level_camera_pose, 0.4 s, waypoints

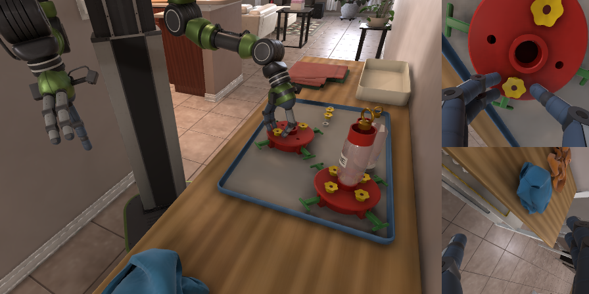R -308 281 448, 32 76 -57, 22 -64 -74, 126, tips 0 -75 146, 12 74 147, -12 74 147. L 161 443 719, -2 100 1, 55 1 -83, 38, tips 0 28 146, 12 -27 147, -12 -27 147. Base. Camera 510, -3 57 82, 100 5 0
R423570362532576443522436426126t500500500i500500500m500500500 L540611430498600501555501417038t500500500i500500500m500500500 B500500500

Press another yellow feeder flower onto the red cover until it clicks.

R423570362532576444522436426126 L537607434498600501555502417038t500499500
